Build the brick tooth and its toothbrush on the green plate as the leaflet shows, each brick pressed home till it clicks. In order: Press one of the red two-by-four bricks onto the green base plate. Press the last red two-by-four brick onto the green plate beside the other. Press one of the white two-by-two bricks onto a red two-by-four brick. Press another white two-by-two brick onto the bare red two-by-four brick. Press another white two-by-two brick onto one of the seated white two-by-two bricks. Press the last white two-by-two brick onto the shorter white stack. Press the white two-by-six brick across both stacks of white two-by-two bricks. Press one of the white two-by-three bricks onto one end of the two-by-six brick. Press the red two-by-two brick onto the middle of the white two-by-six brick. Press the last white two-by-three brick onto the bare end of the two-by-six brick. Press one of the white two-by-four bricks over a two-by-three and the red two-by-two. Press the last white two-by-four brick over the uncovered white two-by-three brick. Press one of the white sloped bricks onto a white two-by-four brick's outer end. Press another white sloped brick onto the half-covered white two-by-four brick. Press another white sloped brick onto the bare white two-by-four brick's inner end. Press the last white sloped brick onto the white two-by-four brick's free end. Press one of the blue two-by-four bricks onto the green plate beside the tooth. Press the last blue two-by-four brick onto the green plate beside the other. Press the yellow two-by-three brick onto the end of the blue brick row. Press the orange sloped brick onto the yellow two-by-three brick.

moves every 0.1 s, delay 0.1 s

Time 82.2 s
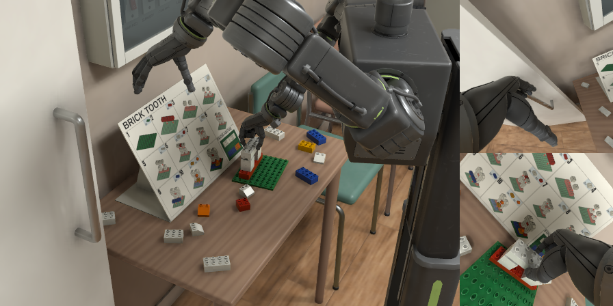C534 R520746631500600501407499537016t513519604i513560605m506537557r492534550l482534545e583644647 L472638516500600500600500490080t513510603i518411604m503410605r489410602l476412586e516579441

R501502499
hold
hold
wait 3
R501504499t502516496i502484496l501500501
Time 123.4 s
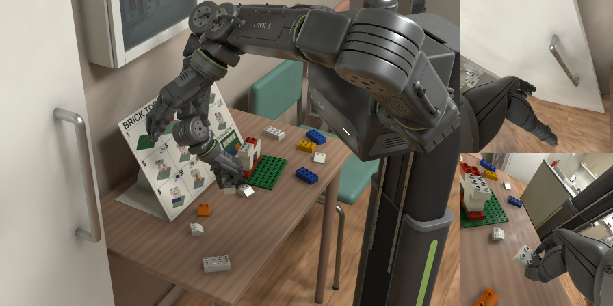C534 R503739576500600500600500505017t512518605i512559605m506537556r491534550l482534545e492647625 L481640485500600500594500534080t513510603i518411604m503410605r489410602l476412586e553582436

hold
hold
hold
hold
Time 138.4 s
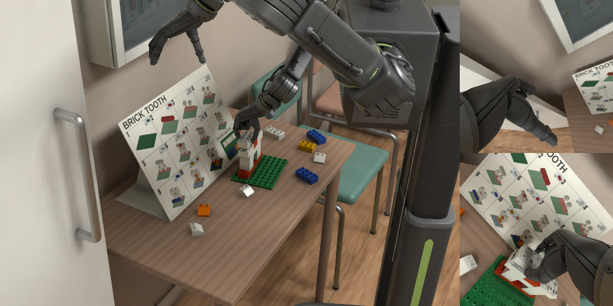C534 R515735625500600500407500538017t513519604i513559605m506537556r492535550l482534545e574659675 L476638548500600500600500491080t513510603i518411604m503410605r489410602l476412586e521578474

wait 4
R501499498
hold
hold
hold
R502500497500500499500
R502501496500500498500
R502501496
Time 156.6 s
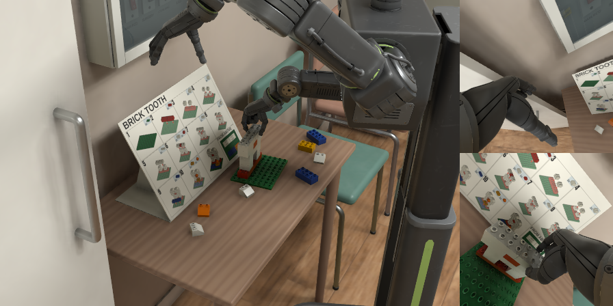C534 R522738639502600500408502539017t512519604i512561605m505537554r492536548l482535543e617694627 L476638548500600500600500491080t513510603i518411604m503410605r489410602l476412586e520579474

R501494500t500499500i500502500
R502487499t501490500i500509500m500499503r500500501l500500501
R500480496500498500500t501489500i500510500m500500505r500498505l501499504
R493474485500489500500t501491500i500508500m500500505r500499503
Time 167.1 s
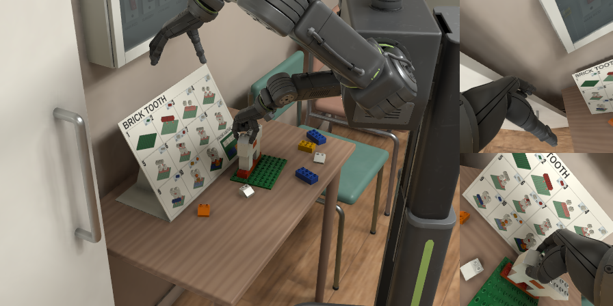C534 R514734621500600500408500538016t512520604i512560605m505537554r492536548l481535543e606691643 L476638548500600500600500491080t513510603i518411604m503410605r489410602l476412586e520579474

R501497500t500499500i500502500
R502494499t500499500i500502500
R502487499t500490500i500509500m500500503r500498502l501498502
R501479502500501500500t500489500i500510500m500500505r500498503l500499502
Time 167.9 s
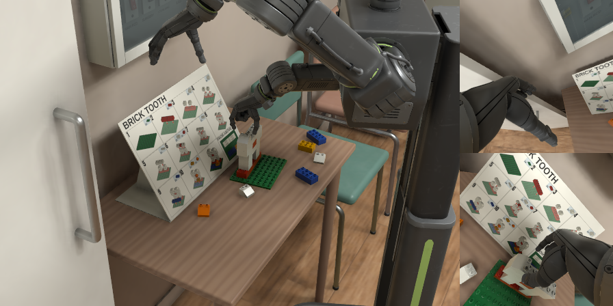C534 R513723627499600498410499544033t513508604i512571605m505536560r492534553l482533548e605689647 L476638548500600500600500491080t513510603i518411604m503410605r489410602l476412586e521578474

R490486569493528505500l500500502
R489494574495532505500m500500501
R489498575497534504500r500500501e486506499
R488501574498535503500e480494517
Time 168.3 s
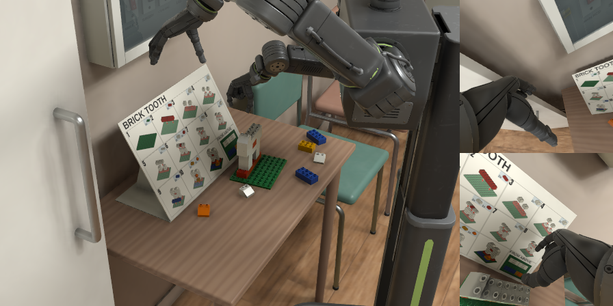C534 R510718648492599492428500569032t513509604i513570605m505537562r492534555l482533550e603689648 L476637548500600500600500491080t513510603i518411604m503410605r489410602l476412586e521578474

R488503573499536502500e476474540
R488504574499536502500e472458553
R488504575500537502500e469454551
R488504575501537503500e466459541
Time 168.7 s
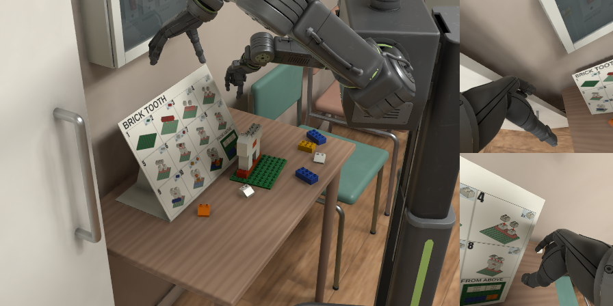C534 R504720675487599494464501593032t513509604i513570605m505537562r492534555l482533550e595679662 L476638548500600500600500491080t513510603i518411604m503410605r489410602l476412586e521579474

R489504575501536503500e464471527
R489508573501535503500e462484515
R490519567501532504500e460494505
R492534559501528504500e459506495
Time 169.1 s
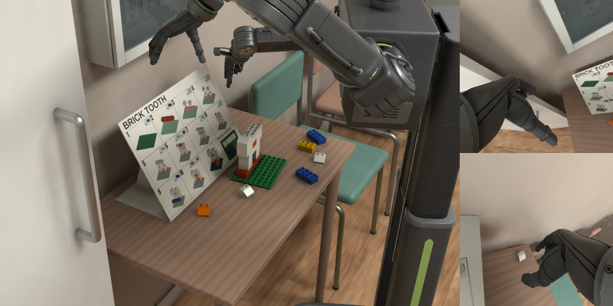C534 R501723696483599499498501600032t513509604i513570605m505537562r492534555l482533550e583672668 L476638548500600500600500491080t513510603i518411604m503410605r489410602l476412586e521578474

R494550545501521503500e461517485
R496563530501514502500e462525477
R498568516501508501500e464529471
R499566506
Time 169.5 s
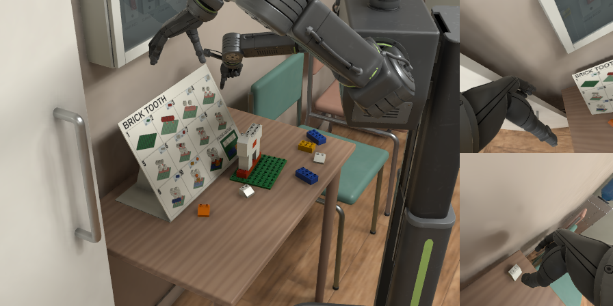C534 R498739712480598504522501597032t513509604i513570605m505537562r492534555l482533550e571678663 L476638548500600500600500491080t513510603i518411604m503410605r489410602l476412586e521578474

R499554500501502500500
R500539497
R500522496
R500511496
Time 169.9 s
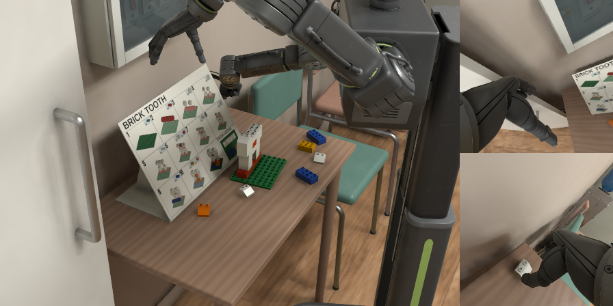C534 R498755714480598505525500597032t513509604i513570605m505537562r492534555l482533550e563683656 L476638548500600500600500491080t513510603i518411604m503410605r489410602l476412586e521578474

hold
hold
hold
hold
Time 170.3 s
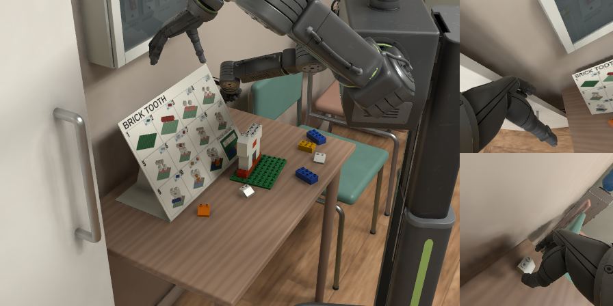C534 R498757713480598505525500597032t513509604i513570605m505537562r492534555l482533550e563683656 L476638548500600500600500491080t513510603i518411604m503410605r489410602l476412586e521578474

hold
hold
hold
R501498498
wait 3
R499500498
R497502498
R497507498
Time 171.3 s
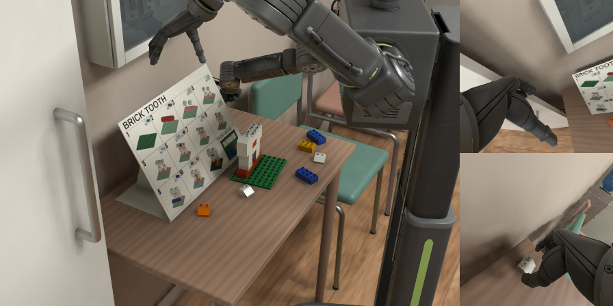C534 R498757713480598505525500597032t513509604i513570605m505537562r492534555l482533550e562683655 L476638548500600500600500491080t513510603i518411604m503410605r489410602l476412586e521578474

R498511498
R500515499
R501515499
R502511498
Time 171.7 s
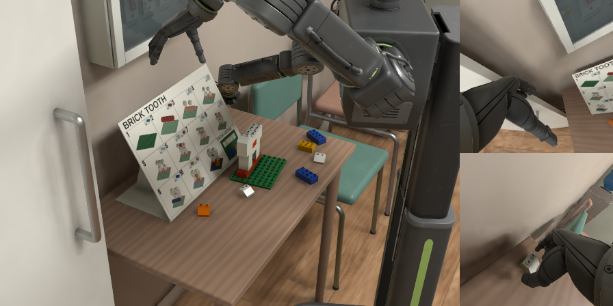C534 R497761712480598505525500597032t513509604i513570605m505537562r492534555l482533550e558684653 L476638548500600500600500491080t513510603i518411604m503410605r489410602l476412586e521578474

R501505499
hold
hold
hold
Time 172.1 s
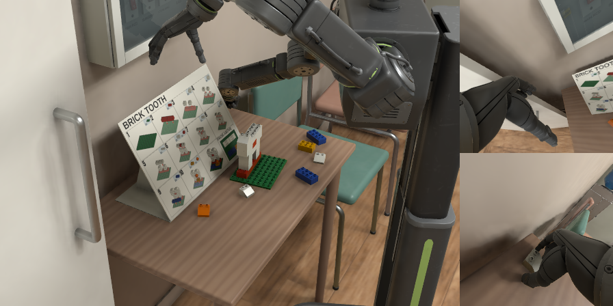C534 R497764712480598505525500597032t513509604i513570605m505537562r492534555l482533550e556684652 L476638548500600500600500491080t513510603i518411604m503410605r489410602l476412586e521578474

hold
Rt500505500i500494500
hold
Rt500505500
Rt500504500i500495500
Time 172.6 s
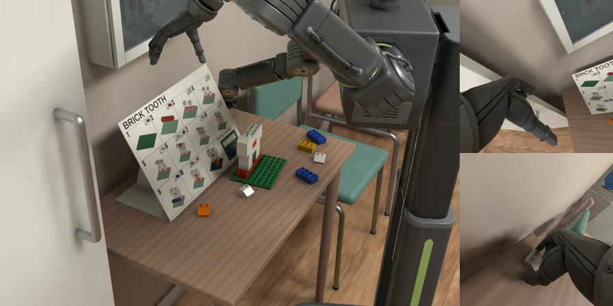C534 R497764712480598505525500597025t513513604i513565605m505537562r492534555l482533550e556684652 L476638548500600500600500491080t513510603i518411604m503410605r489410602l476412586e521578474

Rt500504500i500496500
Rt500504500i500496500
Rt499500500i500499500
Rt500509499i501491499m500500499r500500499l500500499
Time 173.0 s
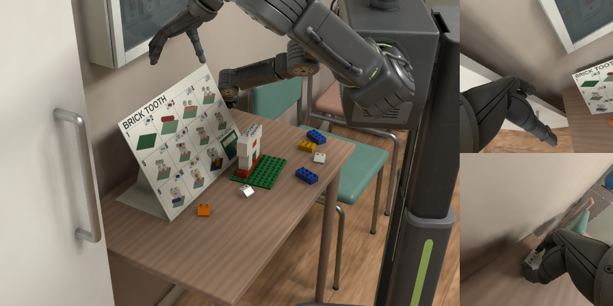C534 R497764712480598505525500597020t513517604i513561605m505537562r492534555l482533550e556684652 L476638548500600500600500491080t513510603i518411604m503410605r489410602l476412586e521578474

Rt500501500i500499500m499500500r500499500
Rt500507499i500494499m500500499
Rt501515496i501486496m500500498r500500498l500500498
Rt502518495i502483495m500500497l501500498
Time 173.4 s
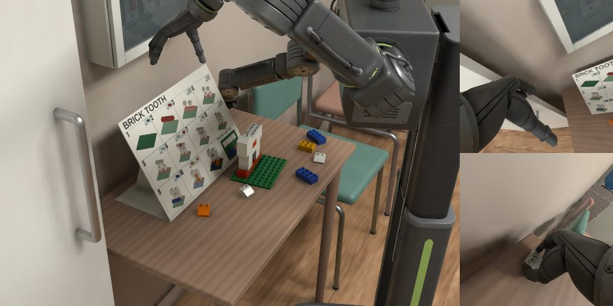C534 R497764712480598505525500597016t512519604i513559605m505537561r492533555l482533549e556684652 L476638548500600500600500491080t513510603i518411604m503410605r489410602l476412586e521578474

Rt502514497i502486497m500500497
Rt501511498i502488498m500500497r500500498l501501498
Rt501509498i501491498r500500498
Rt500506499i500493499m500500497r500500498l500500498
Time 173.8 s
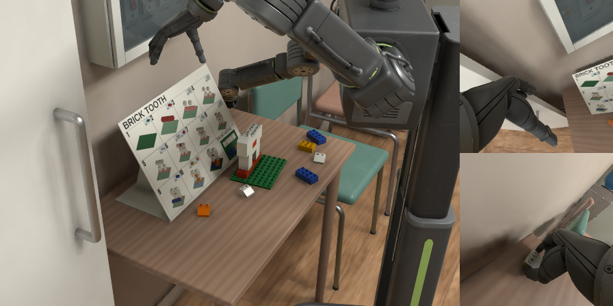C534 R497764712480598505525500597016t513519604i513559605m505537557r492534552l483534546e556684652 L476638548500600500600500491080t513510603i518411604m503410605r489410602l476412586e521578474

Rt500505499i500495499r500500498l500500498
Rt500503500i500497500
R501497499r500501499
R501490498t500504500i500495499m500500501l500501500
R501479498t501506499i501493498
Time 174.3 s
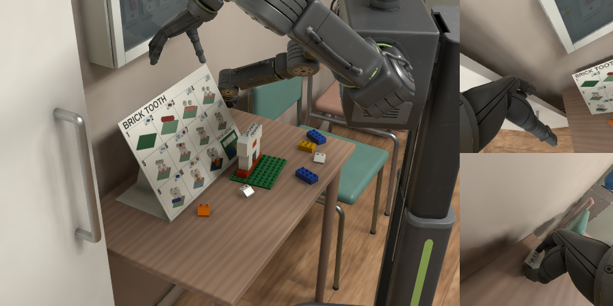C534 R497763712480598505525500597017t512518604i513560606m505537556r492534550l482534545e557684652 L476638548500600500600500491080t513510603i518411604m503410605r489410602l476412586e521578474

R502461498l500500501
R502443497500499501500t501507499i501494499
R504429492500496500500e542482530
R506423487500492500500
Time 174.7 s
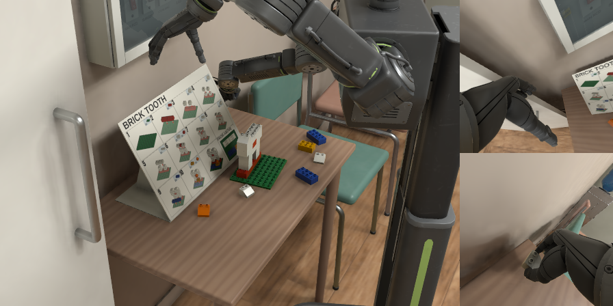C534 R497748712480598505524500597017t513518605i513559605m505537557r492535550l482534546e568681659 L476638548500600500600500491080t513510603i518411604m503410605r489410602l476412586e521578474

R510428475500484500500
R514439461500476500500
R518458444500469499500
R520475432500465499500
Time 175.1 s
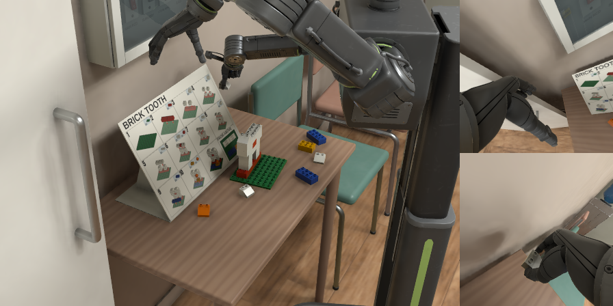C534 R501727702479598502503499600017t513519605i513559605m505537557r492535550l482534546e585672668 L476638548500600500600500491080t513510603i518411604m503410605r489410602l476412586e521579474

R520487424499464499500e541471512
R519492420499466499500e532476508
R517494418499468499500e524482505
R516494418499469500500e517486503
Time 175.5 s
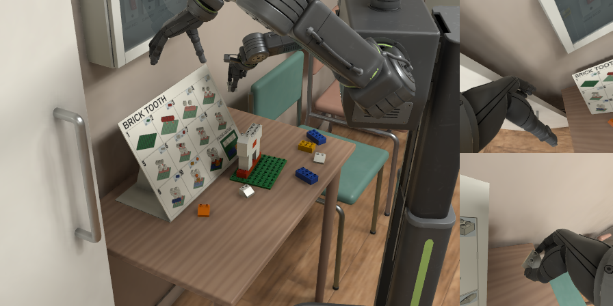C534 R506724680480598495470499595017t513519605i513559605m505537557r492535550l482534546e597664671 L476638548500600500600500491080t513510603i518411604m503410605r489410602l476412586e521578474

R516494419498468500500e513488503
R516494420498466500500e508487504
R516494422499461499500e503483507
R516495426499457500500e498479509
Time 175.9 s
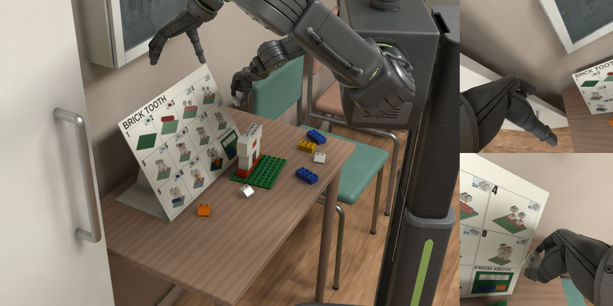C534 R512722651484598487434499575017t513519605i513559605m505537557r492535550l482534546e600660673 L476637548500600500600500491080t513510603i518411604m503410605r489410602l476412586e521578474

R515503433499455500500e494482509
R514511442499458500500e492489506
R510519458499468500500
R507523474499479500500
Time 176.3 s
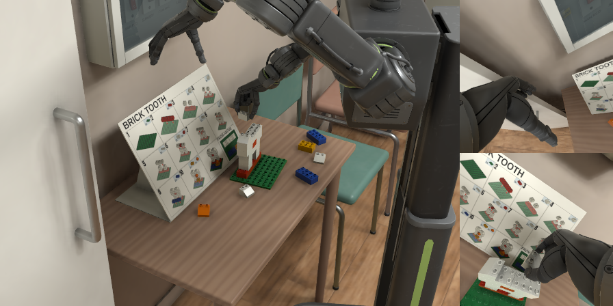C534 R516724634491598482409500542017t513519605i513559605m505537557r492535550l482534546e598656675 L476638548500600500600500491080t513510603i518411604m503410605r489410602l476412586e521578474

R503522487
R502518494
R501511498
hold
